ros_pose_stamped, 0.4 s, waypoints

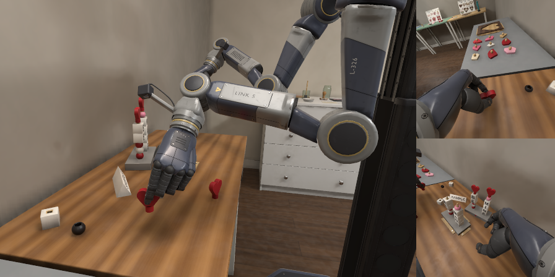R 472 -197 202, -17 37 -91, 91 43 0, 27, tips 15 18 124, 15 76 125, 6 43 74, -10 40 66, -21 39 60. L 449 313 79, 38 11 -92, 29 -96 0, 0, tips 15 -35 124, 16 -57 125, 6 -44 67, -10 -40 59, -21 -40 53. Base. Camera 262 718 321, 18 -94 -28, -98 -19 2
right_pose: {position: {x: 0.4718, y: -0.1973, z: 0.2023}, orientation: {x: -0.524, y: -0.826, z: -0.113, w: 0.176}}
right_gripper: {position: 0.0270}
right_thumb: {thumb_x: 0.0154, thumb_y: 0.0177, thumb_z: 0.1242}
right_index: {index_x: 0.0152, index_y: 0.0760, index_z: 0.1254}
right_middle: {middle_x: 0.0063, middle_y: 0.0435, middle_z: 0.0744}
right_ring: {ring_x: -0.0097, ring_y: 0.0401, ring_z: 0.0662}
right_little: {little_x: -0.0214, little_y: 0.0390, little_z: 0.0597}
left_pose: {position: {x: 0.4489, y: 0.3126, z: 0.0787}, orientation: {x: -0.969, y: -0.143, z: -0.199, w: 0.030}}
left_gripper: {position: 0.0003}
left_thumb: {thumb_x: 0.0149, thumb_y: -0.0353, thumb_z: 0.1241}
left_index: {index_x: 0.0159, index_y: -0.0570, index_z: 0.1253}
left_middle: {middle_x: 0.0064, middle_y: -0.0443, middle_z: 0.0671}
left_ring: {ring_x: -0.0098, ring_y: -0.0400, ring_z: 0.0591}
left_little: {little_x: -0.0212, little_y: -0.0395, little_z: 0.0535}
base: {forward: 0.0000, left: 0.0000, turn_left: 0.000}

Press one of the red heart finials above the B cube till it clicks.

right_pose: {position: {x: 0.4718, y: -0.1974, z: 0.2022}, orientation: {x: -0.524, y: -0.826, z: -0.113, w: 0.176}}
right_gripper: {position: 0.0268}
right_thumb: {thumb_x: 0.0155, thumb_y: 0.0178, thumb_z: 0.1242}
right_index: {index_x: 0.0152, index_y: 0.0759, index_z: 0.1254}
right_middle: {middle_x: 0.0063, middle_y: 0.0435, middle_z: 0.0746}
right_ring: {ring_x: -0.0098, ring_y: 0.0403, ring_z: 0.0656}
right_little: {little_x: -0.0215, little_y: 0.0391, little_z: 0.0597}
left_pose: {position: {x: 0.4560, y: 0.2710, z: 0.0992}, orientation: {x: -0.980, y: -0.003, z: -0.200, w: 0.001}}
left_gripper: {position: 0.0001}
left_thumb: {thumb_x: 0.0169, thumb_y: -0.0496, thumb_z: 0.1194}
left_index: {index_x: 0.0181, index_y: -0.0443, index_z: 0.1207}
left_middle: {middle_x: 0.0064, middle_y: -0.0443, middle_z: 0.0643}
left_ring: {ring_x: -0.0098, ring_y: -0.0411, ring_z: 0.0569}
left_little: {little_x: -0.0213, little_y: -0.0408, little_z: 0.0512}
base: {forward: 0.0001, left: -0.0001, turn_left: 0.000}
